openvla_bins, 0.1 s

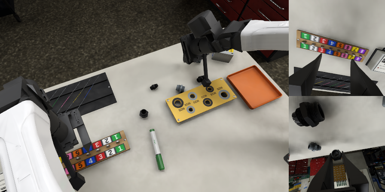R 177 -149 718, -26 -16 95, -90 39 -19, 27. L -192 167 481, -2 49 87, -88 40 -25, 75. Camera 612, -3 -47 -88

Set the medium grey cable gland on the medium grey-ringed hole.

128 129 127 129 130 122 56 128 128 128 128 128 128 255
